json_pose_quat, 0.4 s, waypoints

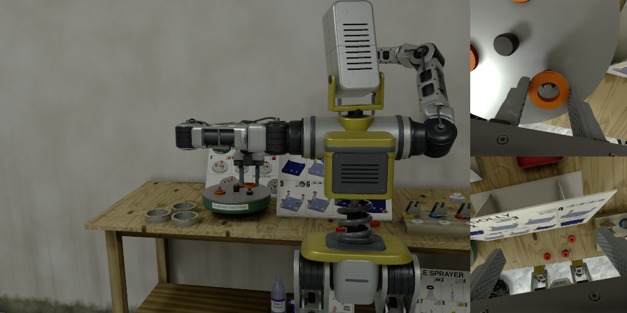R 478 -42 382, 1 0 -100, 0 -100 0, 110. L 362 353 131, 0 0 -100, -1 -100 0, 45. Base. Camera -1278 116 594, 96 17 -21, 17 -99 -3
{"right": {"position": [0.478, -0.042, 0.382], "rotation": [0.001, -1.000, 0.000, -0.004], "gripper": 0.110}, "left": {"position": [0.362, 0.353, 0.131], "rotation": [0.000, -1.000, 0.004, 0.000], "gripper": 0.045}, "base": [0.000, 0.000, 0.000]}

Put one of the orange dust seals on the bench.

{"left": {"position": [0.353, 0.303, 0.149], "rotation": [0.001, -1.000, 0.004, 0.001], "gripper": 0.041}}
